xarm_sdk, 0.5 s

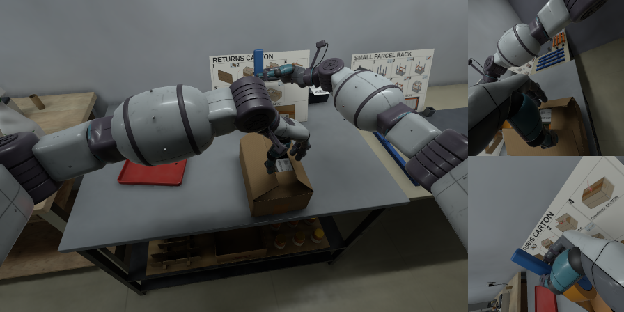R 955 -211 305, 2 100 -6, 87 -5 -49, 16, tips 21 39 152, 31 75 154, 7 77 155. L 570 -205 262, 0 0 -100, -43 90 0, 75, tips 22 -10 153, 30 -105 154, 6 -106 154. Base. Head -8 49. Camera 175 -11 756, 66 -9 -75, -13 -99 0
right.set_servo_cartesian([955.2, -210.9, 304.9, -96.7, -60.6, 4.6])
right.set_gripper_position(114)
right.move_thumb(20.6, 39.2, 152.3)
right.move_index(30.6, 74.6, 154.3)
right.move_middle(6.7, 76.6, 154.8)
left.set_servo_cartesian([569.8, -204.5, 262.5, -180.0, 0.3, -154.7])
left.set_gripper_position(535)
left.move_thumb(21.8, -10.4, 153.1)
left.move_index(29.7, -105.5, 154.2)
left.move_middle(5.9, -106.0, 154.3)
base.move(0.0, 0.0, 0.0)
head.move(-7.5, 48.5)

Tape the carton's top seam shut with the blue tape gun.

right.set_servo_cartesian([956.7, -211.0, 292.7, -96.0, -56.5, 4.1])
right.set_gripper_position(8)
right.move_thumb(27.6, 66.2, 143.3)
right.move_index(29.2, 56.8, 147.3)
right.move_middle(6.4, 65.1, 149.5)
left.set_servo_cartesian([568.9, -204.3, 228.2, -180.0, 0.3, -154.7])
left.set_gripper_position(536)
left.move_thumb(21.8, -10.1, 153.1)
left.move_index(29.7, -104.9, 154.2)
left.move_middle(5.9, -106.5, 154.3)
base.move(-0.1, 0.0, 0.0)
